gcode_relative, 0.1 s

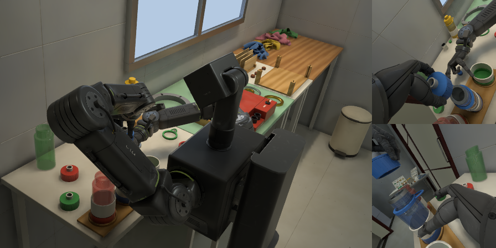R 392 -54 924, -63 71 -31, 74 67 0, 81, tips 13 -8 104, 20 86 105, 5 87 105, -9 34 56, -18 33 50. L 365 7 1066, 0 0 -100, -91 41 0, 55, tips 13 -5 105, 20 -73 106, 5 -73 105, -9 -36 47, -18 -35 43. Base. Camera -254 817 1736, 39 -77 -51, -85 -52 13

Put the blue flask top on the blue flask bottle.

T1 G91 G1 X0.3 Y0.2 Z0.1
T2 G91 G1 X-5.1 Y-2.2 Z-8.8 A0.0 B0.0 C3.6 S40.7
